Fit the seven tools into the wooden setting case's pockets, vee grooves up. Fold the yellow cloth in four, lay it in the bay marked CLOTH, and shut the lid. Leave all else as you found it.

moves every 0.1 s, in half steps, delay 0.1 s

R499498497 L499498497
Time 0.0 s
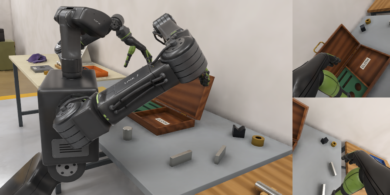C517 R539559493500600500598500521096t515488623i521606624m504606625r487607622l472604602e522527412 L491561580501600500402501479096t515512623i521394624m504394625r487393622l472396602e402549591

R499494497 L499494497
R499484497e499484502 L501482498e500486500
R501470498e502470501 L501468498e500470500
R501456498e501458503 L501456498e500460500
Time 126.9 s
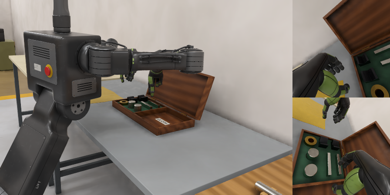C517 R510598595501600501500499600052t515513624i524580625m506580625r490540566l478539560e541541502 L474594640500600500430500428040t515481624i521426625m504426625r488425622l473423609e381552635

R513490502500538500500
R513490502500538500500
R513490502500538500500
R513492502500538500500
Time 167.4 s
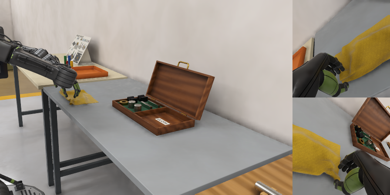C517 R396618626500600500598500520030t515524624i520570625m504569625r488570621l472572609e409575555 L365619679500600500417500445031t515476625i521430625m504430625r488430622l472428609e281568710

R500526500 L498536499
R499522497 L498528499
R499518497 L499520497
R499514497 L499516497
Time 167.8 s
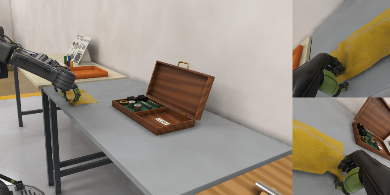C517 R396624627500600500598500520030t515524624i520570625m504569625r488570621l472572609e408577554 L365626680500600500417500445031t515476625i521430625m504430625r488430622l472428609e280571708

R499510497 L499512497
L499506497
hold
hold
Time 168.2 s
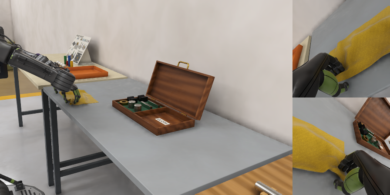C517 R396625626500600500598500520030t515524624i520570625m504569625r488570621l472572609e407578554 L365627680501600500417501445030t515476625i521431625m504431625r488431622l472428609e280571708

Rt500504500i501495500m500495500r500496500l500495500 Lt500494500i500503501m500504501r500506500l500505500
hold
Ri500495500m500495500r500496500l500495500 Lt500494500i500504501m500504501r500506500l500505500
Rt500503501i500495500m500495500r500496500l500495500 Lt500495500i500506500m500505500r500506500l500505500
Ri500495500m500495500r500496500l500495500 Lt500496500i500507500m500505500r500506500l500505500
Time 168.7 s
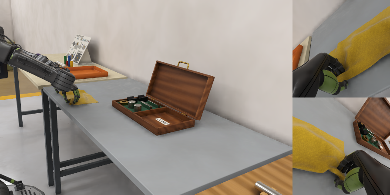C517 R396625626500600500598500520022t515528624i521565625m504565625r488566621l472568609e407578554 L366627680501600501417501445021t515470625i521434626m504434625r488436622l472433609e280571708

Rt500504500i500494500m500495500r500496500l500495500 Lt500495500i500507500m500505500r500506500l500505500
Rt500506500i500494500m500495500r500496500l501495500 Lt500495500i500507500m500505500r500506500l500505500
Rt500506500i500494500m500495500r500496500l501495500 Lt500495500i500507499m500505500r500506500l500505500
Rt500505500i500494500m500495500r500496500l500495500 Lt500495500i500507499m500505500r500506499l501505500
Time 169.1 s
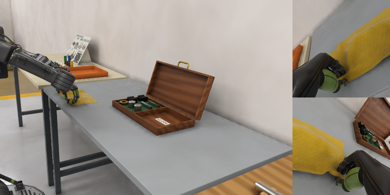C517 R396625626500600500598500520012t515532625i521559626m504559625r488561621l472561609e407578554 L366627680501600500417501445009t515465625i521441626m504441625r488443622l472439609e280571708

Rt500506500i500493500m500495500r500496500l500495500 Lt500494499i500507499m500505500r500506499l501505500
Rt500507500i500492499m500495500r500496500l500495500 Lt500494500m500504501r500506500l500505500
Rt500507500i500491498m500494500r500496500l500495500 Lt500493499i500505499m500505500l500505500
Rt500508499m500494499r500496500l500495500 Lt500495500i500501500m500505500l500505500
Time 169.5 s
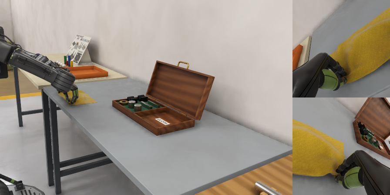C517 R396625626500600500598500520002t515536625i522554627m504553626r488556621l472555609e407578554 L365627680501600500417501445000t515462625i521447626m504447625r488451622l472445609e280571708

Rt500509499m500495499r500496500l500495500 Lt501490497i499505498m500502499l500504500
Rt501520493i498488496m500495497r500493500 Lt503473488i498515494m501507496
Rt504536483i497480491m501491495 Lt505459477i497523489m501511494
Rt506547472i495473486m502486492 Lt507455473i497526487m501513493
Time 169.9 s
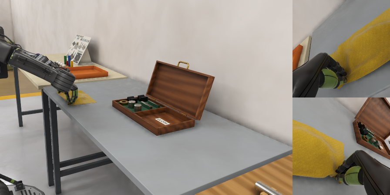C517 R396625626500600500598500520000t515539626i522552626m504550626r488549622l472549609e407578554 L365627680501600500417501445000t515461625i521447626m504448625r488453622l472451609e280571708

hold
L497504496
R501494498t507544473 L497498496
R500484500i495473486 L499490497
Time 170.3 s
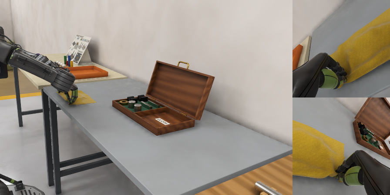C517 R396625626500600500598500520000t514541625i523552626m502549626r488547621l472549609e407578554 L365627680501600500417501445000t515460625i522447626m505448625r488453622l472451609e280571708

R504468502500492500500e511476501 L504472502
R509454504500484500500e518464495 L509452504
R520440510500476500500t508544474 L517438511
R526436515500470500500 L526434515e521468511
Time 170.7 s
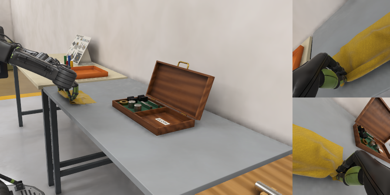C517 R397619627500600500597500526000t513542625i522552626m502549626r488547621l472549609e409573554 L366622680500600500417500445000t516459625i522447626m505449625r488453622l472451609e281569709

R526446515500472500500 L526446515
R519464512500478500500 L521464512
R510480507502486501500 L511482505
L502492501
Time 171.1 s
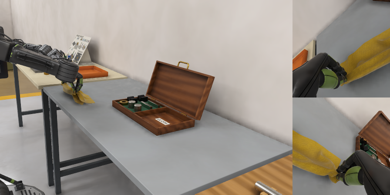C517 R402609631500600499590500544000t513542625i522552626m502549626r488547621l472549609e413566551 L371611683500600500417500445000t516459625i522447626m505449625r488453622l472451609e285564711

hold
hold
hold
hold
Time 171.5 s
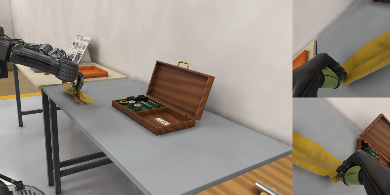C517 R403608631500600500589500547000t513542625i522552626m502549626r488547621l472549609e413565550 L372610684500600500417500445000t516459625i522447626m505449625r488453622l472451609e285564711

L498500499
hold
hold
L499498497
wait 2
R509482504500498500500 L507480504
R521464512500496500500 L515460510
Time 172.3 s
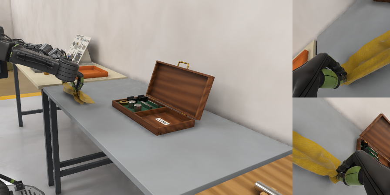C517 R403608631500600500589500546000t513542625i522552626m502549626r488547621l472549609e413565550 L372610684500600500417500445000t516459625i522447626m505449625r488453622l472451609e285564711

R532446520500494500500 L523442516
R539438526500492500500 L530432521
R543438530500490500500e508458511 L536430527
R548442533501490498500 L541436529
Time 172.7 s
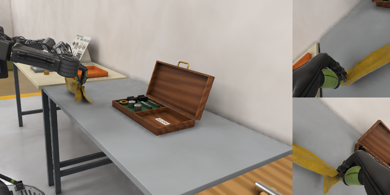C517 R409598635500600500586500550000t513542625i522552626m502549626r488547621l472549609e415560551 L377599688500600500417500444000t516459625i522447626m505449625r488453622l472451609e289560711

R556448537504492497500 L549444536502500496500
R560458541504492496500 L556454539505500494500
R565468544506492492500 L564466543506500492500
R569478545507494490500 L568476547507500490500e542486492
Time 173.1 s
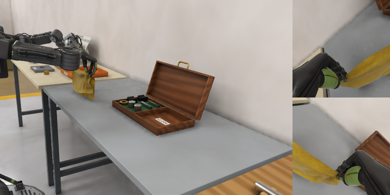C517 R421587644502600501583498556000t513542625i522552626m502549626r488547621l472549609e415553555 L388588695502600501417502445000t516459625i522446626m505449625r488453622l472451609e296555711

R571486546509494491500 L570486548507500490500
R572492549509494491500e495492529 L572490549507500490500
R574494548507496490500 L572494549508500488500
R573494547508496488500 L570494548508500488500
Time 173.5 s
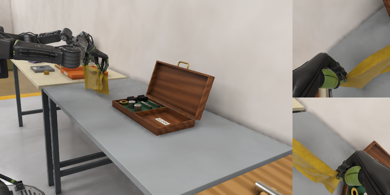C517 R437584654507600506580490560000t513542625i522552626m502549626r488547621l472549609e415551560 L403584706508600505417510445000t516459625i522446626m505449625r488453622l472451609e305553708

R570496548508494488500 L568494547507500490500
R567496545507494490500 L565494545507498490500
R551496532506496492500 L550494534506498492500
R532496520505498494500 L532496520504500493500
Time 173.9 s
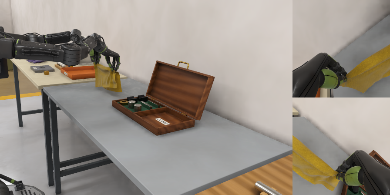C517 R454583665514598511576482562000t513542625i522552626m502549626r488547621l472549609e412550569 L419584717515598510418518445000t516459625i522446626m505449625r488453622l472451609e316553704

R513496509 L513496509
hold
hold
L499498497
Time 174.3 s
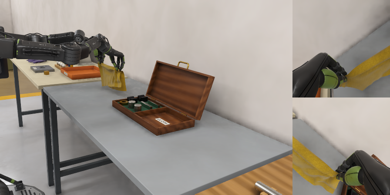C517 R458583668516598513575479563000t513542625i522552626m502549626r488547621l472549609e411550572 L424583720518598511419521446000t516459625i522446626m505449625r488453622l472451609e319553702

hold
hold
R499498497
hold
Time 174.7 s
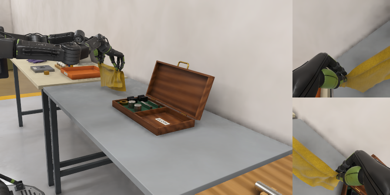C517 R458583668517598513575479562000t513542625i522552626m502549626r488547621l472549609e411550572 L424583720518598511419521446000t516459625i522446626m505449625r488453622l472451609e319553702

hold
hold
hold
hold
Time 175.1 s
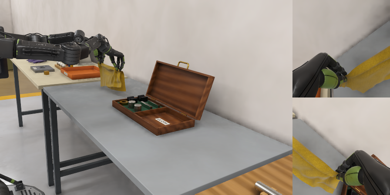C517 R458583668517598513575479562000t513542625i522552626m502549626r488547621l472549609e411550572 L424583720518598511419521446000t516459625i522446626m505449625r488453622l472451609e319553702

hold
hold
hold
hold
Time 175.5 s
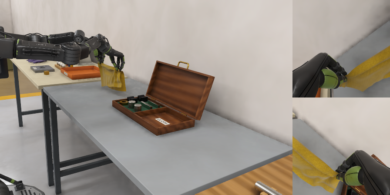C517 R458583668517598513575479562000t513542625i522552626m502549626r488547621l472549609e411550572 L424583720518598511419521446000t516459625i522446626m505449625r488453622l472451609e319553702

hold
hold
hold
hold
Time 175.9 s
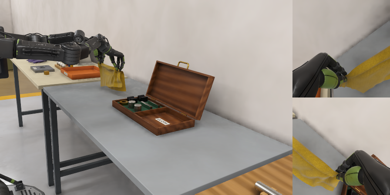C517 R458583668517598513575479562000t513542625i522552626m502549626r488547621l472549609e411550572 L424583720518598511419521446000t516459625i522446626m505449625r488453622l472451609e319553702

hold
hold
hold
hold
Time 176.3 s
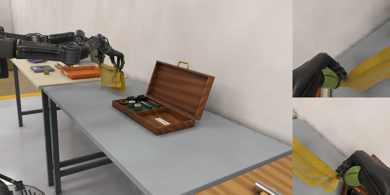C517 R458583668517598513575479562000t513542625i522552626m502549626r488547621l472549609e411550572 L424583720518598511419521446000t516459625i522446626m505449625r488453622l472451609e319553702

hold
hold
hold
hold
hold
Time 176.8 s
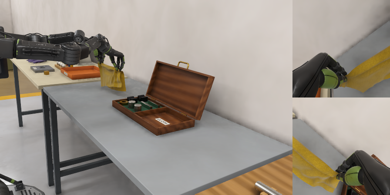C517 R458583668517598513575479562000t513542625i522552626m502549626r488547621l472549609e411550572 L424583720518598511419521446000t516459625i522446626m505449625r488453622l472451609e319553702

hold
R491508491503500499500 L490508493504500497500
R482520487504500496500 L482520487504500496500
R478530482505500494500 L478530482504500493500e472520511
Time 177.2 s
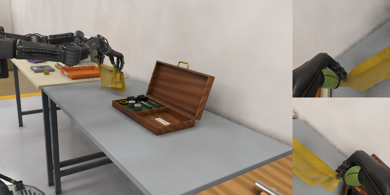C517 R457584667517598514575478562000t513542625i522552626m502549626r488547621l472549609e411551571 L423585719519597513419523446000t516459625i522446626m505449625r488453622l472451609e318554702

R472530480506500492500e507524468 L474530480504500493500
R470526476505500494500e507520468 L467526477505500494500
R466518474504498496500e506518470 L464518473504500496500
R464512473504500497500e504516469 L462514472502500496500
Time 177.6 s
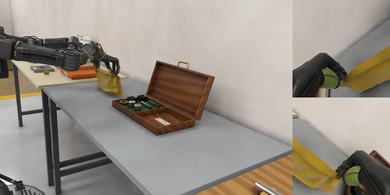C517 R452591663522596518574472561000t513542625i522552626m502549626r488547621l472549609e413556564 L417591715524596516420529447000t516459625i522446626m505449625r488453622l472451609e310558705

R462512472504500497500 L462510472502500496500
R462510472 L462510472
R461510471501500498500 L462508472501500498500
R462508472504500497500 L462510472502500496500
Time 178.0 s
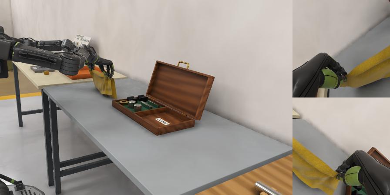C517 R442594657524595520573468561000t513542625i522552626m502549626r488547621l472549609e414560556 L408594709526595517421531447000t516459625i522446626m505449625r488453622l472451609e301562708

R462510472504500497500 L461510471502500496500
R462510472502500496500 L461510471504500497500
R461512471502500496500 L461512474
R461514471e499510479 L462514472501500498500
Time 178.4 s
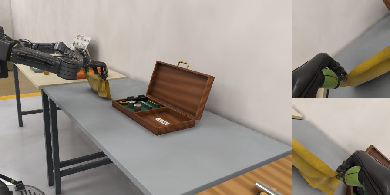C517 R435596653527594522572466560000t513542625i522552626m502549626r488547621l472549609e414563551 L401596704529594519422535448000t516459625i522446626m505449625r488453622l472451609e296564709

R461516471503502499500e498512481 L461516471501500498500
R461516471e497514483 L461516471502500496500
R462518472501502498500e496516485 L461516471
R469512478502500496500 L467514477503500499500
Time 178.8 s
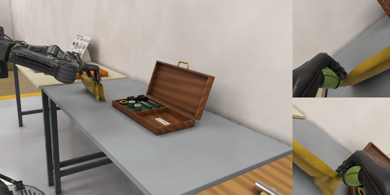C517 R426600646528593523573464558000t513542625i522552626m502549626r488547621l472549609e413567546 L391601698531593520423537448000t516459625i522446626m505449625r488453622l472451609e287568709

R476508481 L476510481
R486506488 L487504489
hold
hold
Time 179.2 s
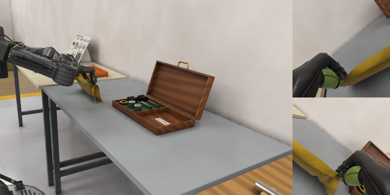C517 R423602644529593523572462558000t513542625i522552626m502549626r488547621l472549609e412568544 L388602696531593521423538449000t516459625i522446626m505449625r488453622l472451609e285569709

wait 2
R499496497
hold
R501496498
hold
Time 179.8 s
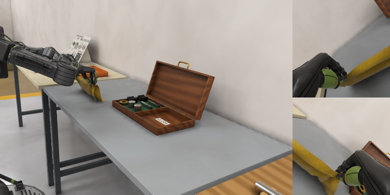C517 R423602644529593523572463558000t513542625i522552626m502549626r488547621l472549609e412568544 L388602696531593521423537449000t516459625i522446626m505449625r488453622l472451609e286568709

hold
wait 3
R496508496500498500500 L490500493
R491516491500494500500 L482502487501500498500e490498502
R486520488501494498500i495473486 L478504482e488498501
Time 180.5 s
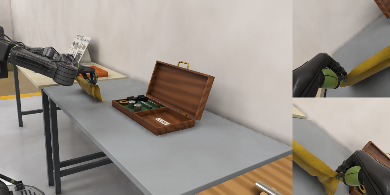C517 R422603644529593524571463559000t513542625i522552626m502549626r488547621l472549609e412569543 L387602695531593521423537449000t516459625i522446626m505449625r488453622l472451609e284568709

R480518486501494498500 L474504480501500498500
R474512480503496499500 L470504479
R468508475 L470504479501500498500
R464506473503500499500 L472504480
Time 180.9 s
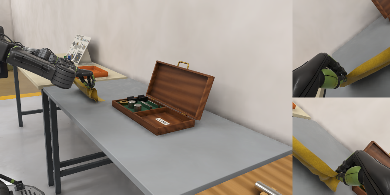C517 R419606642529592525569462561000t513542625i523551626m502549626r488547621l472549609e411571541 L382604692532592521423539449000t516459625i522446626m505449625r488453622l472451609e281569709

R466504474502500496500e496508489 L472506480503500499500
R471504477502500496500e497506492 L476504481
R478500482 L481502484501500498500
R485500490 L488500492
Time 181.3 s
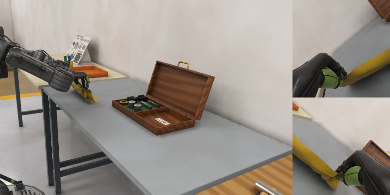C517 R412608637531591527568459561000t513542625i523551626m502549626r488547621l472549609e410573538 L377605688533592522424540449000t516459625i522446626m505449625r488453622l472451609e278570709

hold
hold
hold
R499498497
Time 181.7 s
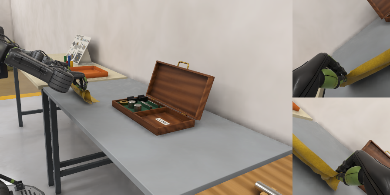C517 R410608636530591527568459561000t513542625i523551626m502549626r488547621l472549609e410574537 L375605687534591522424540449000t516459625i522446626m505449625r488453622l472451609e277570709

hold
hold
R499500497
hold
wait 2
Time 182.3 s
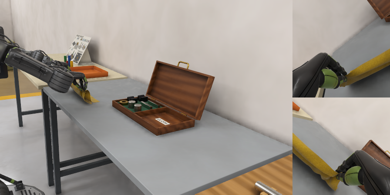C517 R410608636530591527568459561000t513542625i523551626m502549626r488547621l472549609e410574537 L375605687534591522424541449000t516459625i522446626m505449625r488453622l472451609e277570709

R490506493501500498500 L491506491501500498500
R480514486504500497500 L482518487502500496500
R473520482504500496500 L474526480504500496500
R472522480504500496500 L470528479504500496500
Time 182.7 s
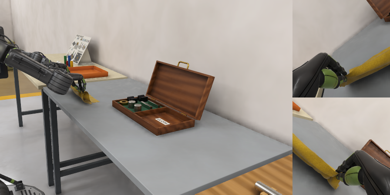C517 R407610634532591528568458560000t513542625i523551626m502549626r488547621l472549609e409576536 L373608686535591523425542450000t516459625i522446626m505449625r488453622l472451609e276572708

R472524480504500496500 L470530479503500495500e484512492
R474526480 L474532480502500496500
R474528480502502496500 L476532481502500496500
R476526481504504496500e488518496 L476532481504500497500
